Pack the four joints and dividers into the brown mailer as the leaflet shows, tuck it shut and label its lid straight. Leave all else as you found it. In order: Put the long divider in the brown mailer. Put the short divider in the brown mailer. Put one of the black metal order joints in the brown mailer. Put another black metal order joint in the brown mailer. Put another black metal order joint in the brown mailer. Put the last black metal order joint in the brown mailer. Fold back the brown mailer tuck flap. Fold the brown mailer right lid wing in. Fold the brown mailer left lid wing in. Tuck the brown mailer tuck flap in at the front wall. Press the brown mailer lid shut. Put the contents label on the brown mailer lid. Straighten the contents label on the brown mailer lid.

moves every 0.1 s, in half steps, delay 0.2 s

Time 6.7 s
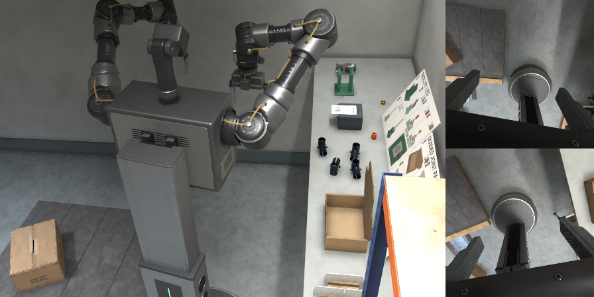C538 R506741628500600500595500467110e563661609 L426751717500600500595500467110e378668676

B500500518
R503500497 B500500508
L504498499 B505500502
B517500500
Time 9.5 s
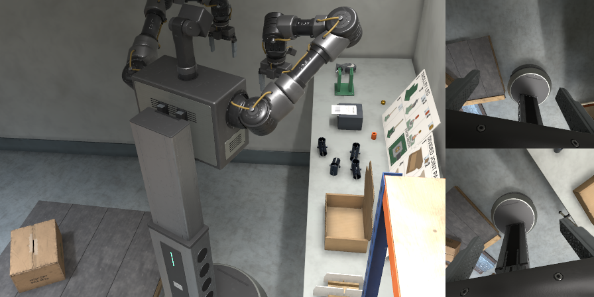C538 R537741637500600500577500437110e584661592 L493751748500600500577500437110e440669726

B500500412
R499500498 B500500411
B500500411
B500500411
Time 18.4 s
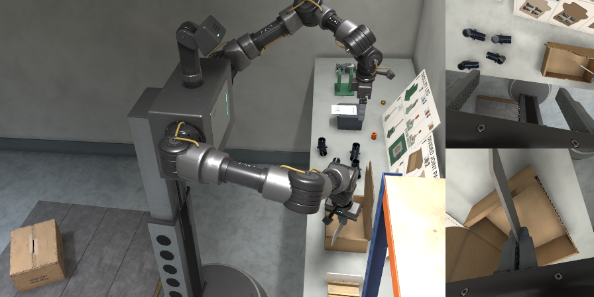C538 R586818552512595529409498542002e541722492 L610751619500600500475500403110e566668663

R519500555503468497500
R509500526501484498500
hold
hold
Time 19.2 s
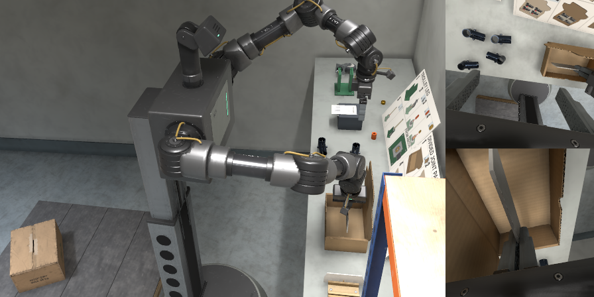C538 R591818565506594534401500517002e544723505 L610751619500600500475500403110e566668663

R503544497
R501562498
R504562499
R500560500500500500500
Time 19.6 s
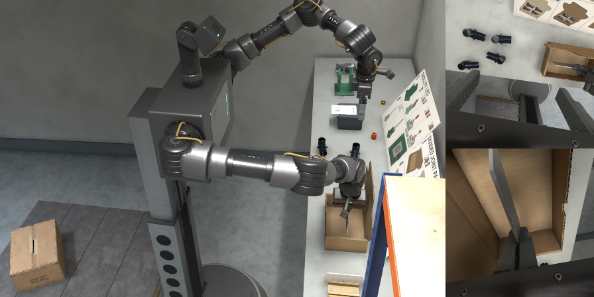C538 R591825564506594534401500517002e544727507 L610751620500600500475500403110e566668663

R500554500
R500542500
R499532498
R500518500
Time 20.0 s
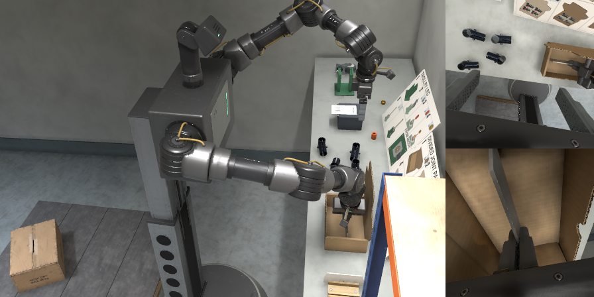C538 R591836564506594534401500517002e543735511 L610751620500600500475500403110e566668663

hold
hold
hold
hold
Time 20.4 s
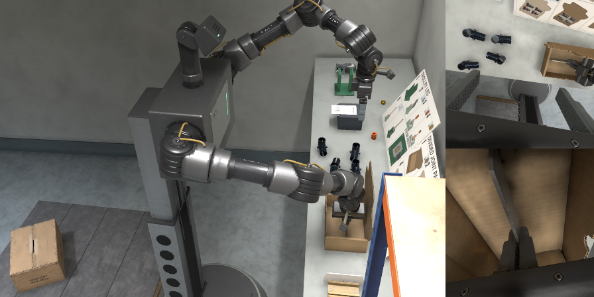C538 R591837564506594534401500517002e543737512 L610751620500600500475500403110e566668663

hold
hold
R499498498
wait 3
R500500500500500500512
hold
hold
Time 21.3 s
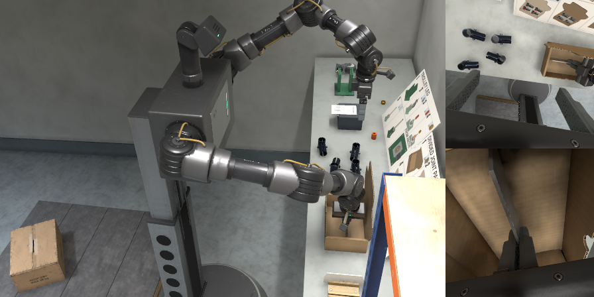C538 R591837564506594534401500517002e543737512 L610751619500600500475500403110e566668663

R498500501
R498494501
R500468500
R499438496500502500500
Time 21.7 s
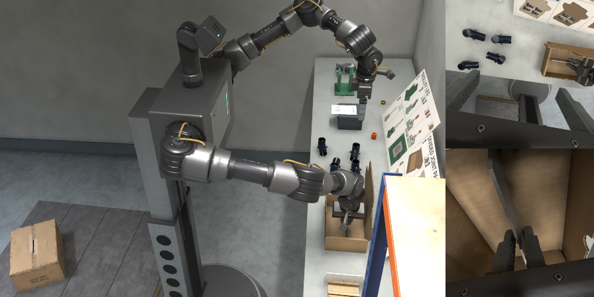C538 R591837564506594534401500517014e543737511 L610751620500600500475500403110e566668663

R494420479500516500500
R485420452498534499500
R479442423495556497500
R472468400495570497500
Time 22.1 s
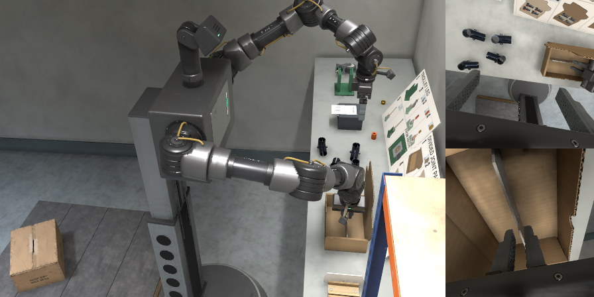C538 R590824560510594532404501527014e543727502 L610751620500600500475500403110e566668663

R467486387495580497500
R466490385495582497500e461492409
R467490387498582494500
R467488389502580491500
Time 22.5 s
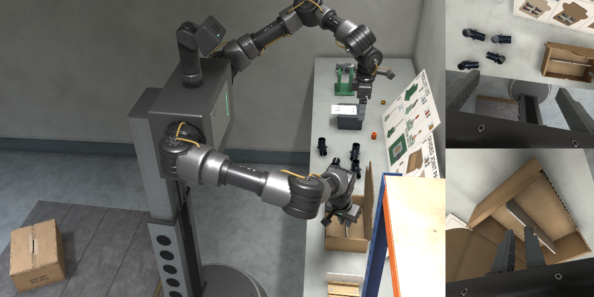C538 R585819540525595520428504569014e536725482 L610751619500600500475500403110e566668663

R469486388506580486500
R467488387508578483500
R467490389510576483500
R469488394510572483500
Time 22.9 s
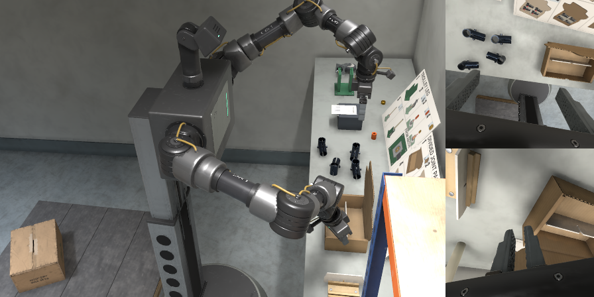C538 R579817519540592506472505596014e525725465 L610751620500600500475500403110e566669663

R475490416508560485500
R481492439505544488500e471498469
R489496466502524493500
hold
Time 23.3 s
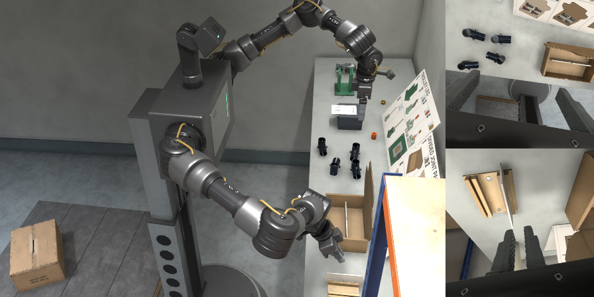C538 R574815502549587494513500599014e516727455 L610751619500600500475500403110e566669663

R499500498500502500500
hold
hold
R500528500500500500516
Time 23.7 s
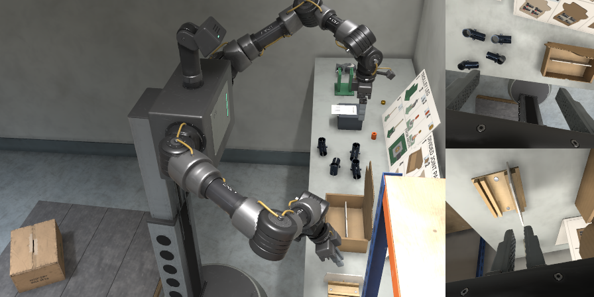C538 R573815500549587492517500598014e515726455 L610751619500600500475500403110e566669663

R500558500
R498586501
R499588498
R498578499500500500500
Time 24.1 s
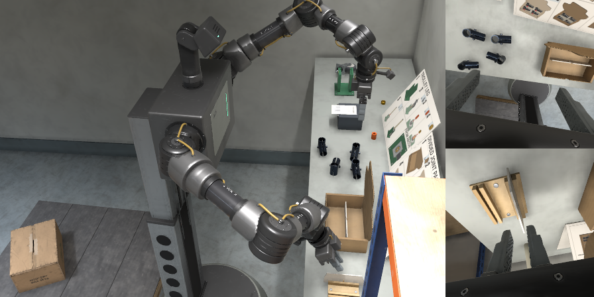C538 R573824501549587491517500598030e515733456 L610751620500600500475500403110e566669663

R498560501
R499532502
hold
R500502500
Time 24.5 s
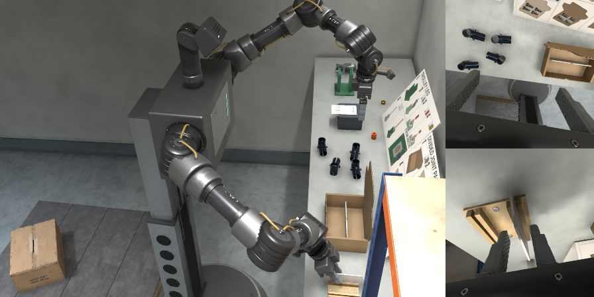C538 R573836500549587491517500598030e514741457 L610751619500600500475500403110e566669663

Re504492501
hold
hold
hold
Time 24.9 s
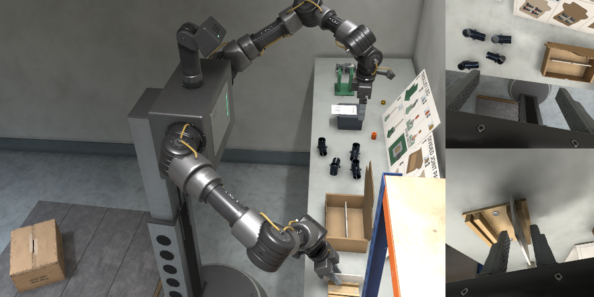C538 R573836500549587492517500598030e514740458 L610751619500600500475500403110e566669663

hold
R498500501500500500470
hold
hold
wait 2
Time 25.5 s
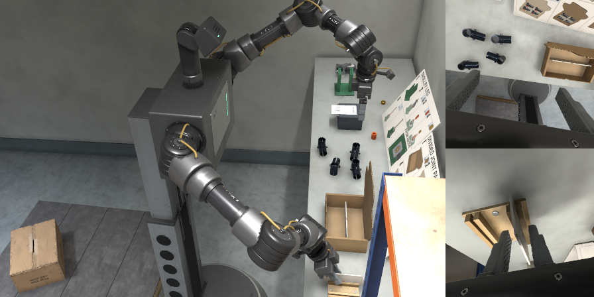C538 R573836500549587492517500598005e514740458 L610751619500600500475500403110e566669663

hold
R499494498
R500468500
R501436504
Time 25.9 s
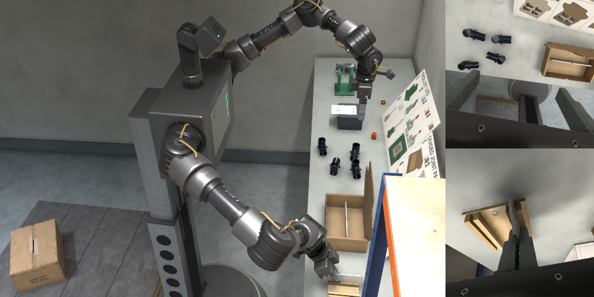C538 R573836501549587492517500598002e514740458 L610751620500600500475500403110e566669663

R502406522
R501396548
R506412590
R511442622e592466601
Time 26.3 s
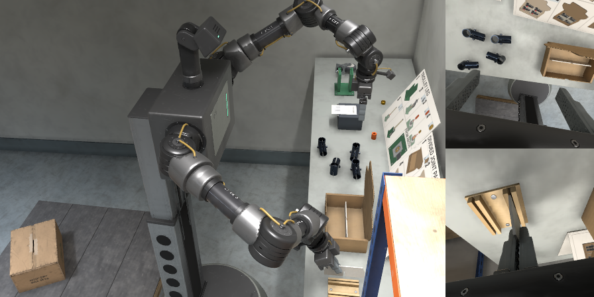C538 R573819506550586492517499599002e517732457 L609751619500600500475500403110e566669663

R516478643e601486632
R526494646
R533508644
R540514638
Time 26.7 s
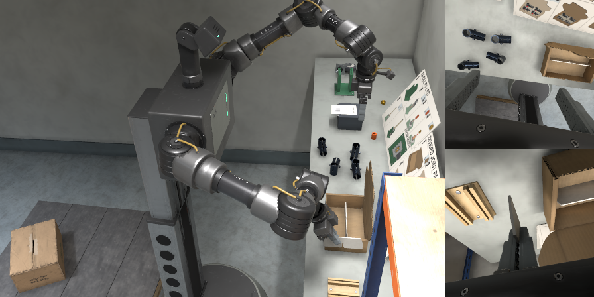C538 R576814528549587492517500599002e534728478 L610751620500600500475500403110e566669663

R543516633
R542516623
R536514602
R527510576
